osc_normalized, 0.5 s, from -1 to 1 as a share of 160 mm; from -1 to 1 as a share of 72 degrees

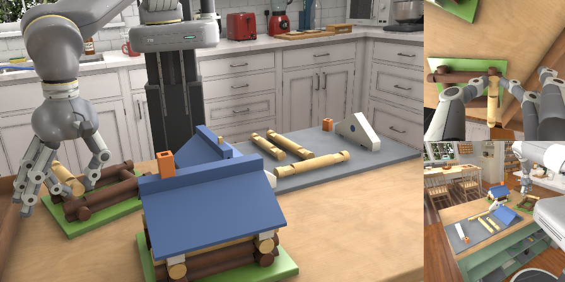R 718 -130 97, 0 -7 -100, 61 -79 6, 18, tips 0 -23 175, 30 98 176, 0 19 178, -30 98 175. Base. Camera 1346 147 410, -93 -1 -36, 2 100 -7

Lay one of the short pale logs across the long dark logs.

[0.004, -0.003, -0.035, 0.002, 0.003, -0.007, 0.95, 0.000, 0.000, 0.000, 0.000, 0.000, 0.000, 0.000, 0.000, 0.000, 0.000, 0.000, 0.000, 0.000, 0.000, 0.000]
